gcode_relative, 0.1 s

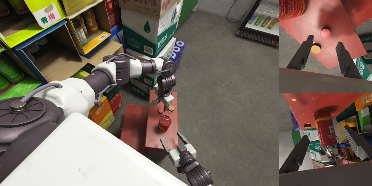R 374 12 586, 55 67 -50, -77 63 0, 88. L 525 135 569, -2 -5 -100, 45 89 -6, 56. Camera 115 38 1297, 48 30 -83, 53 -85 0

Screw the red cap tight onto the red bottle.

T2 G91 G1 X-0.5 Y0.3 Z-2.1 A0.5 B-0.5 C-0.2 S56.4
